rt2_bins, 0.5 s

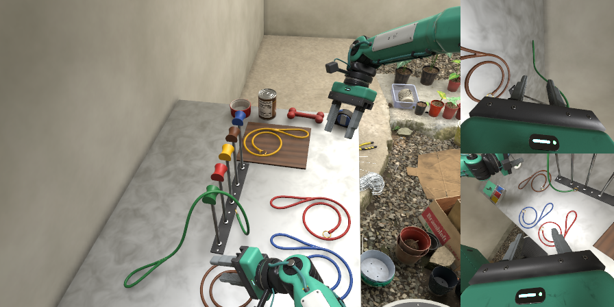R 436 -322 317, 32 55 -77, 59 -76 -29, 60. L 734 11 184, 82 -33 -47, 37 -33 87, 42. Camera 633 416 942, 9 -72 -69, -100 -6 -7

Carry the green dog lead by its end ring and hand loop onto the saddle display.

0 128 128 128 128 128 128 116 106 138 142 131 131 126 157
